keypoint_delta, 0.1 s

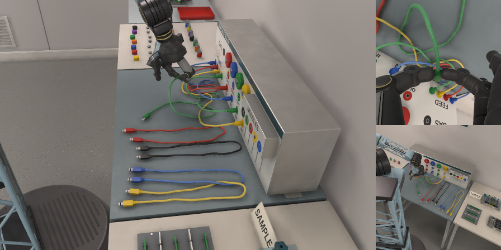R -10 603 1043, 29 94 15, -71 11 70, 9, tips 0 -18 156, 30 95 176, 0 14 160, -30 94 177. Camera 1566, 2 62 79, 100 -3 0

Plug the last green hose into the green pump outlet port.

R527499468517491477539492472t500521487i500500500m500465473r500500500
